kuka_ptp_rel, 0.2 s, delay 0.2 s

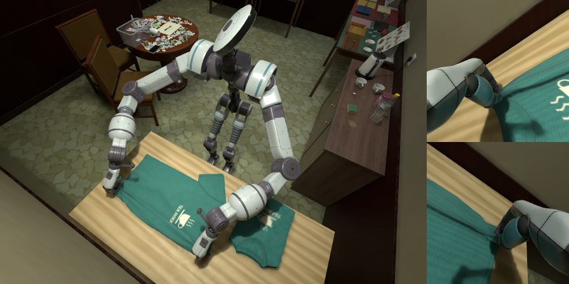R joints 78 46 -66 83 43 -55 43, 863 -307 834, 1 -1 -100, 100 -2 1, 0, tips 21 53 151, 25 70 154, 6 66 152. L joints 76 42 -57 79 43 -60 35, 889 301 859, 0 1 -100, -100 0 0, 0, tips 20 -51 152, 25 -71 154, 5 -68 153. Torso joints 487. Base. Camera 985 370 2012, -51 -24 -83, -49 87 5

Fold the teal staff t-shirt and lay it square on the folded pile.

R: PTP_REL {A1 -0.03, A2 0.06, A3 0.02, A4 0.09, A5 -0.01, A6 -0.02, A7 0.03}
R: SET_thumb({thumb_x -0.2, thumb_y -4.1, thumb_z 2.4})
R: SET_index({index_x 0.3, index_y 2.8, index_z 1.0})
R: SET_middle({middle_x -0.3, middle_y 2.9, middle_z 1.0})
L: PTP_REL {A1 -0.06, A2 0.10, A3 0.03, A4 0.14, A5 0.00, A6 -0.02, A7 0.03}
